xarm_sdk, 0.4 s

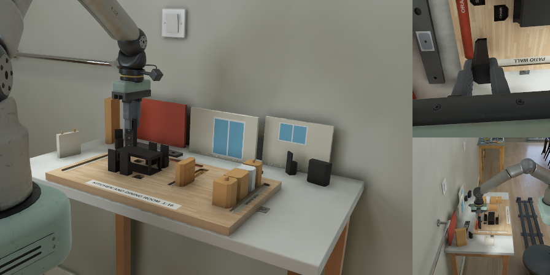R 617 213 105, 0 0 -100, -100 -1 0, 21. Base. Camera -236 -490 360, 85 46 -25, 49 -87 5
arm.set_servo_cartesian([616.9, 213.0, 105.2, 179.7, 0.1, -89.6])
arm.set_gripper_position(162)
base.move(0.0, 0.0, 0.0)

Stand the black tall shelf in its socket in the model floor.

arm.set_servo_cartesian([616.4, 211.1, 93.8, 179.7, 0.2, -90.1])
arm.set_gripper_position(75)
